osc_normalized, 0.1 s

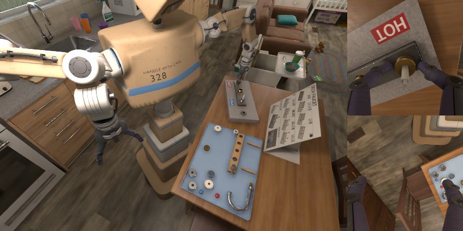R 296 -336 1163, 0 0 -100, 0 100 0, 126, tips 0 -74 146, 0 74 147. L 39 671 833, 0 0 -100, -43 90 0, 43, tips 0 30 146, 0 -30 147. Base. Camera 633 -340 1663, -55 36 -76, 57 82 -2

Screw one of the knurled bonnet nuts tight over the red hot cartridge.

[0.000, 0.000, 0.000, 0.000, 0.000, 0.000, -1.00, 0.000, 0.000, 0.000, 0.000, 0.000, 0.000, 0.001, 0.006, -0.005, 0.000, 0.003, 0.329, 0.32, 0.000, 0.000, 0.000, 0.000, 0.000, 0.000, 0.000, 0.000, 0.000]
